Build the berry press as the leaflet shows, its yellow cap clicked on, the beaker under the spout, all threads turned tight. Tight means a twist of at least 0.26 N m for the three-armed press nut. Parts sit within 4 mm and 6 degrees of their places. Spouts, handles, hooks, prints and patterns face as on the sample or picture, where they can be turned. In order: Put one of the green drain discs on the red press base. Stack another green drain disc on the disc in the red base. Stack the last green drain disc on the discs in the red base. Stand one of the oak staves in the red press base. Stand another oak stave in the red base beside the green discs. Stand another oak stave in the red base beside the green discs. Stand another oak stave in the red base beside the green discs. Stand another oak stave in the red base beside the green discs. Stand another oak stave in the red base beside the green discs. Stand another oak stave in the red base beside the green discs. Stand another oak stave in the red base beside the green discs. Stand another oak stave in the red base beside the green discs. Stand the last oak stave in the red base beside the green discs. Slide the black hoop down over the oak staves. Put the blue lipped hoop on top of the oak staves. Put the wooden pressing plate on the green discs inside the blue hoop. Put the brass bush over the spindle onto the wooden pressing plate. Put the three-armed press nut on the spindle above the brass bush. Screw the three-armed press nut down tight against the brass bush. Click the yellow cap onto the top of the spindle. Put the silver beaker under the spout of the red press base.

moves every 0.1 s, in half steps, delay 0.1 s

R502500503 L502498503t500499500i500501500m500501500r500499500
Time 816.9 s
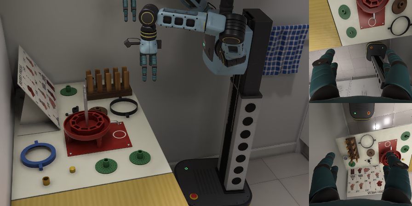C532 R472646672500600500511500401112t519434631i519566631m481566631r481434631e528621714 L495670576500600500489500599112t519566631i519434631m481434631r481566631e571623569

R505512504 L502496503t500488500i500512500m500512500r500488500
R509530503502498499500e497492524 L502490503
R516562506502498496500e494488548 L502488503t500489500i500511500m500511500r500489500
R523594506504496495500e488490561 Lt500489500i500511500m500511500r500489500
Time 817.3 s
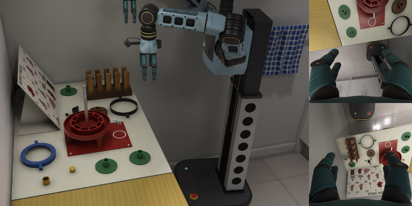C532 R472649672501600501511501401112t519434631i519566631m481566631r481434631e529621716 L495670576500600500489500599095t519555631i519444631m481444631r481556631e571623569

R529618507504494492500e484496562 Lt500489500i500511500m500511500r500489500
R533630506504492492500e476508557 Lt500489500i500511500m500511500r500489500
R535636505504492492500e473518545 Lt500489500i500511500m500511500r500489500
R534638504504492492500e472524534 Lt500489500i500511500m500511500r500489500
